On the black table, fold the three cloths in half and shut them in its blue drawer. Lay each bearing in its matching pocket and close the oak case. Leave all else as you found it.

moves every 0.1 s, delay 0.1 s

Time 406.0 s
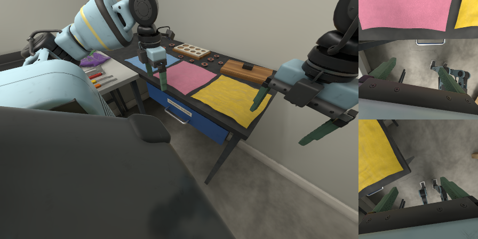C550 R559556291500600501554501416110e577513216 L479565351500600500554500416110e407537340 E557549

hold
E490503
E464509
E431517
E403523
E393526
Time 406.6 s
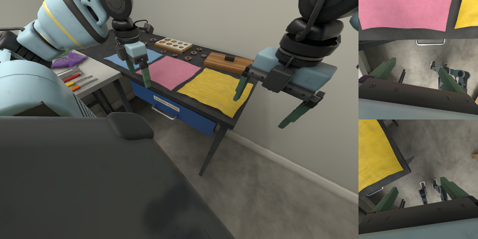C552 R547555301500600501568501427110e578512231 L457564346500600500567500426110e389536323 E547552

E403523
E433516
hold
hold
hold
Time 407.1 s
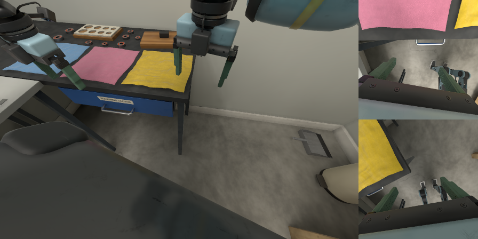C558 R514553315500600501591501459110e570510262 L413562321500600500591500459110e360534273 E523557

hold
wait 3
R500497500 L500498500
R500491500e499497500 L500492500e500495500
R499485499e498494500 L500485499e500489500
R499480499e497490499 L500480499e500485501
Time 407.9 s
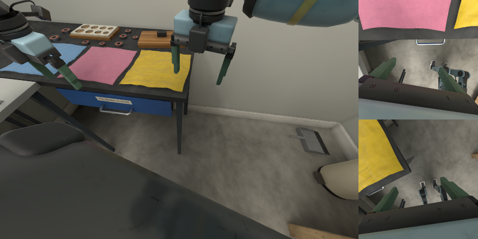C558 R513552315500600501592501460110e569510263 L413561321500600500591500460110e359534272 E523557

R500479500e497488498 L500479500e501484501
R501482500501500500500e498487498 L500483501e500484500
R500485500e498487498 L500486500500500500500e500484499
R500485500e497486498 L500485500e499484498
R500485500e497486498 L500484500e500483499
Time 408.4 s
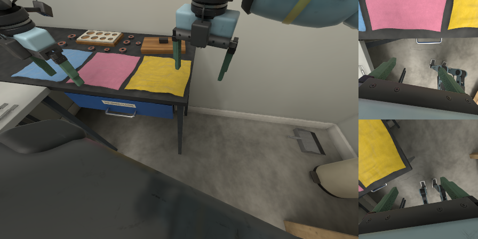C558 R514551318500600502592501460110e569512265 L414560323500600500591500460110e361534275 E523557

R500484500e497486498 L501483500e500483499
R500483500e497485498 L501483500e500483499
R500482500e496484498 L500482501e500482499
R500481500e496483498 L500481501e500481499
R500481500e496483498 L500481500e500480499
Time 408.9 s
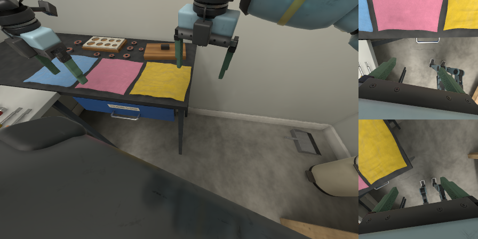C558 R515551320500600502592501460110e569514266 L415560326500600500591500460110e362534277 E523557

R500480500e496482498 L500480500e500480499
R500479500e496481498 L501479500e500479499
R500478500e496481498 L501478500e500478499
R500480500e496481498 L500479500e500477499
R500485501e497483498 L500485500e499478497
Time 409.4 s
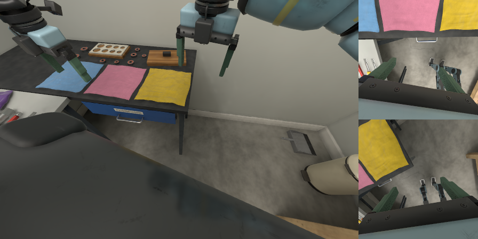C558 R516552323500600502592501460110e568516268 L417561329500600500591500460110e363535280 E523557

R500491501499500500500 L500491501e500484498
R500498500 L500497501e500493500
Le501500501
Le501501501
Le500500500
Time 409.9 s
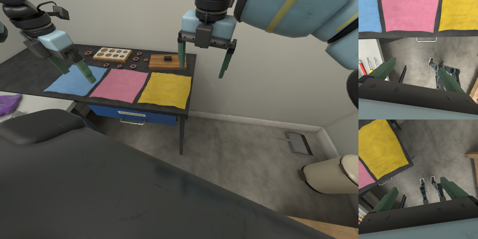C558 R517555325500600501592501460110e568518269 L417564331500600500591500460110e364535281 E523557

Le500499500
hold
hold
L501505498501503501493
L502509497503505502486
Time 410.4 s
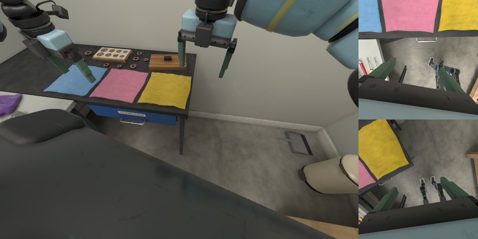C558 R517555325500600501592501460110e568518269 L417563331500600500591500459110e364535281 E523557

L502512496504506502500
L502514496505507502493
L502516495506509503500
L503517495506509503493
L503519495507510503500
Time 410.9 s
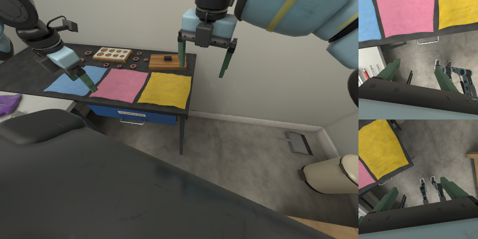C558 R517555325500600501592501460110e568518269 L419571329496599510584509447083e362537278 E523557

L503520494507510504493
L503521494507510504500
L504521494508511504493
L504522494508512504500
L504522494508512504493
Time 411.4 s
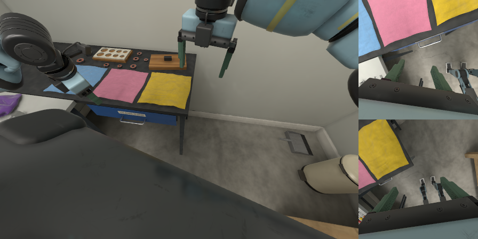C558 R517554325500600501592501460110e568518269 L420583326492596525571523434069e359540272 E523557

L504523495508512504500
L504521497507511504493
L502513499504507503500
hold
L500500500
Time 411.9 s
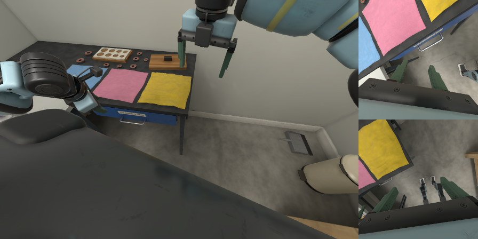C558 R517554325500600501592501460110e568518269 L422593324491592537557535426055e358541268 E523557

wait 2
L501506502501501500497
L503513503502503501494e501504501
L504518504503505502500
L504521504504506502497
L505524503505506502500
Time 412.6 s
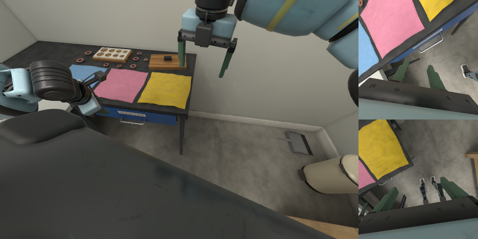C558 R517554325500600501592501460110e568518269 L423597325491591540553538425049e358542269 E523557

L506525503505507502500e503504504
L506525503505508502500
L505524503506508503495
L504525501505508503500
L504522501505508502500
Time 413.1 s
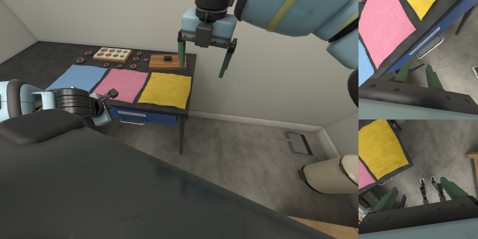C558 R517555325500600501592501460110e568518269 L426611327493586550541548423041e360543273 E523557

L504520501506508503500
L504520500507509503500
L504520500507511504500
L503520500508512504500
L504519500508512504500e508500516
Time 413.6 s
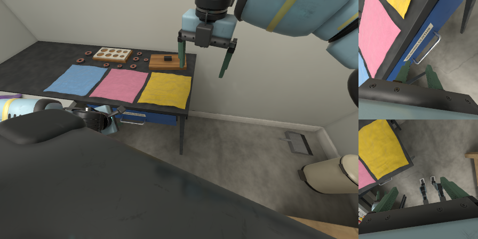C558 R517555325500600501592501460110e568518269 L428623328497579561524560423041e363544279 E523557

L504519499508512504500e513496524
L504518500508512504500
L503517500508511504500e518499526
L503516498507511504500e521500527
L504514499507510504500e521502526
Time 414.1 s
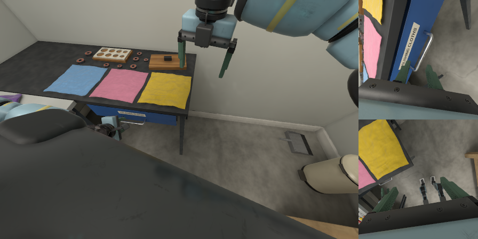C558 R517555325500600501592501460110e568518269 L430633328506569572503572431041e370543290 E523557

L503512500505508503500e515505517
L502509499504506502500e509505510
R500500500 L501504499
hold
hold
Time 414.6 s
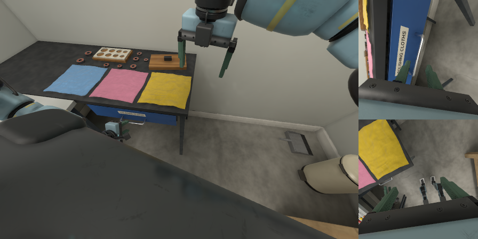C558 R517554325500600501592501460110e568518269 L431639328513562577490578439041e377544299 E523557

hold
hold
L498500501
L495499502501500501500
L492497504501500503500
L488495505501499503500
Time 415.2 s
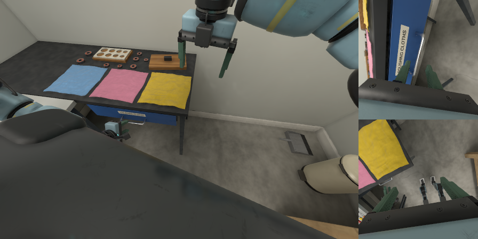C558 R517555325500600501592501460110e568518269 L430638328513562577490579439041e377544298 E523557

L484494506501498504500
L481493506502498504500
L480493506502498504500e485495482
L480494504501497504500e485497480
L481495503501497504500e484501477
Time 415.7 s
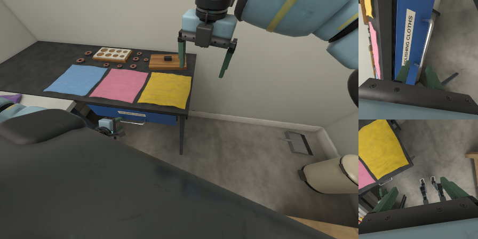C558 R517555325500600501592501460110e568518269 L421635331506561579486579441041e370541290 E523557

L484497501501498503500e485505476
R500500500 L488499499500498502500e486510475
L494501498e487513473
L500504497499499499500e490518472
L506506496499500498500e493522476
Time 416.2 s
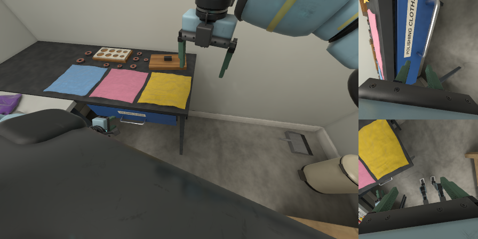C558 R517554325500600501592501460110e568518269 L414634332500561580485579440041e362545277 E523557

L512506496499501497500e495523478
L516507497499502496500e497523481
L520507497499502496500e500524486
L522505498499503496500
L522504499500503496500
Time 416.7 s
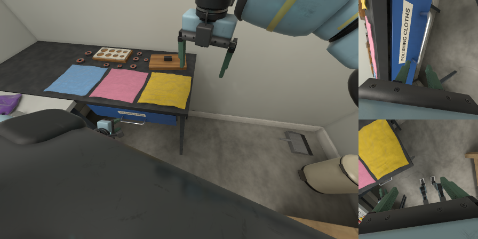C558 R517554325500600501592501460110e568518269 L421638330505562578488578439041e359558266 E523557

L520503499500503496500
L517502499500503497500
L512501500500503498500e503507500
L507501500e502503502
L503500500
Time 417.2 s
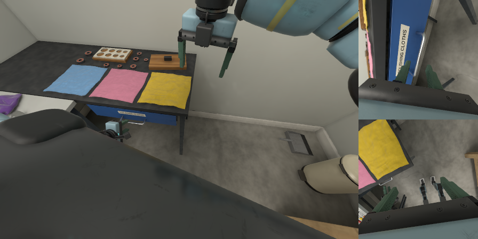C558 R517554325500600501592501460110e568518269 L431639329513562577489578439041e361567262 E523557

hold
hold
L500504505500500500497
L501508510500500500495
L502511513
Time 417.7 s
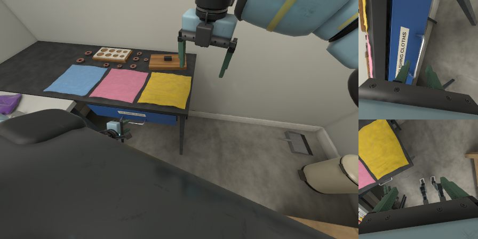C558 R517554325500600501592501460110e568518269 L431640330513562577489578439041e362568262 E523557

L503512515
L503512515
L502511514
L502509511500500500495
L502506508
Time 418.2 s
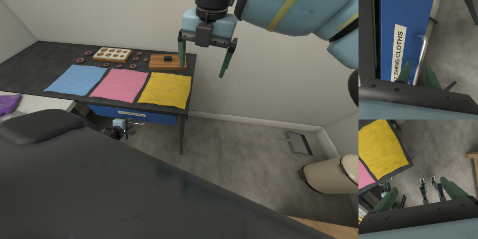C558 R517554325500600501592501460110e568518269 L433646338513562577489578439036e365576262 E523557

hold
L500501501
hold
L500500500500500500470
hold
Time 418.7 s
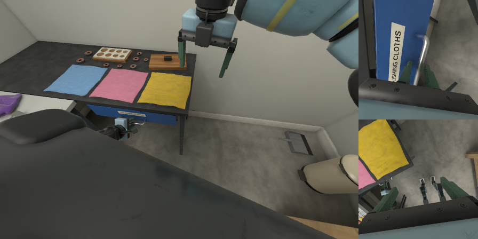C558 R517554325500600501592501460110e568518269 L433648340513562577489578439030e367578262 E523557

hold
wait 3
L499499498
L499499496
L498499493
L498499489
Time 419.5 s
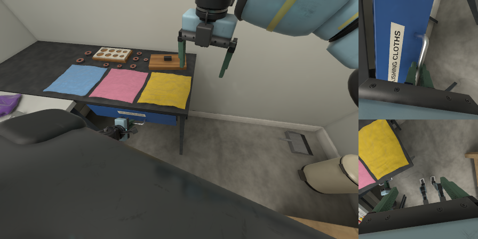C558 R517554325500600501592501460110e568518269 L433648339513562577490578439012e366578262 E523557

L497499484
L497498478
L496498474
L495498472
L495498470
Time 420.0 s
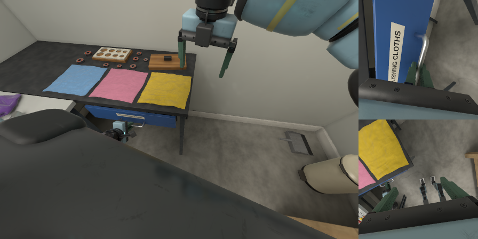C558 R517555325500600501592501460110e568518269 L432648334513561578490579439012e365577258 E523557

L494498468
L494498466
L493498464e492485493
L493498463
L493498463
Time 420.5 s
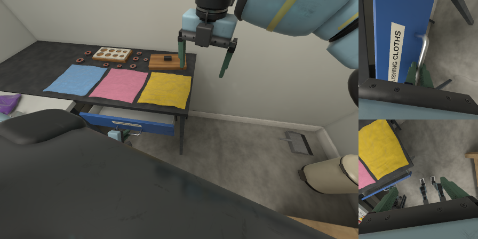C558 R517555325500600501592501460110e568518269 L430648321514561578490579440012e362573253 E523557

L492498462
L492498462
L492497463
L492497464498499501500
L492497465
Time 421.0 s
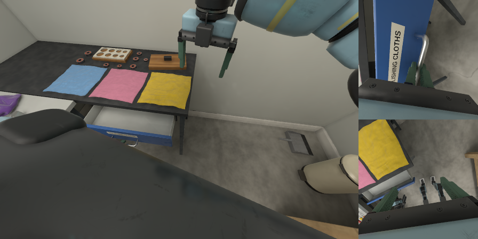C558 R517555325500600501592501460110e568518269 L428648305514561578490579440012e359569247 E523557

L493497467
L493497469
L493497471
L494497475
L494497478e498493496
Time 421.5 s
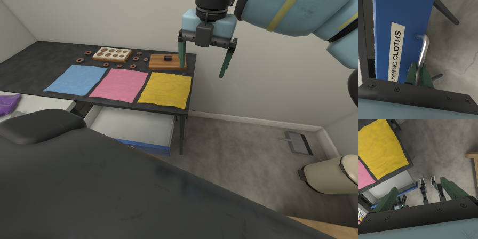C558 R517555325500600501592501460110e568518269 L426648293515562577490579439012e358566242 E523557

L495497483e498494499
hold
hold
hold
L496497488
L495497485
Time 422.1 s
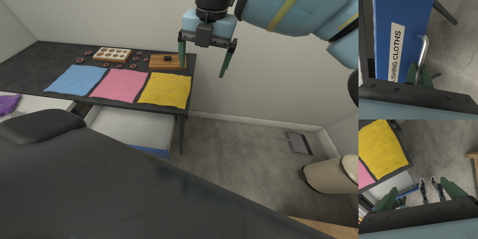C558 R517555325500600501592501460110e568518269 L425649290514562577490579439012e357566241 E523557

hold
hold
hold
hold
L495497485
L494497479
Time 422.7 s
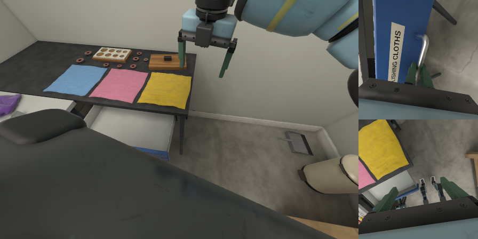C558 R517555325500600501592501460110e568518269 L425649288514562577490579439012e357565240 E523557

L493496474
L493496472
L493496472
L493496472
L493496474
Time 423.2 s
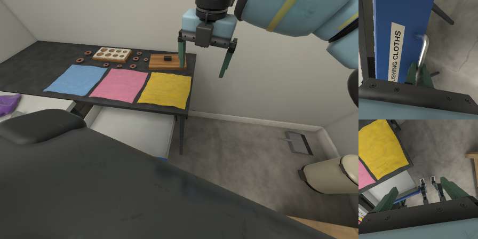C558 R517555325500600501592501460110e568518269 L424649280515562577490579439012e357564236 E523557

L494496477
L495496483
hold
hold
L496496490499499501510
